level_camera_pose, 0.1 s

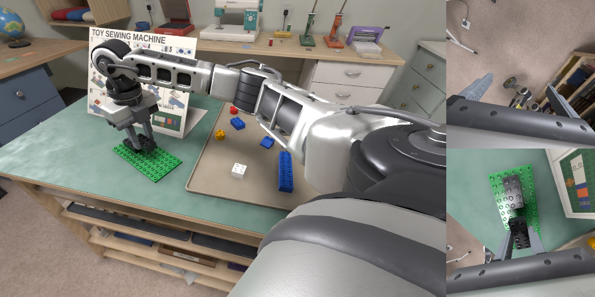R -214 336 405, 1 100 -1, 60 0 80, 30. L -511 285 -250, 0 100 0, -5 0 100, 110. Base. Head -47 42. Camera 407, 0 67 74, 100 0 0
R447584351501600499560500580030 L372571187500600500495500600110 B500500500 E500500

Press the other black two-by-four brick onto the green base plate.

R445587352500600500561500579020 L372571188
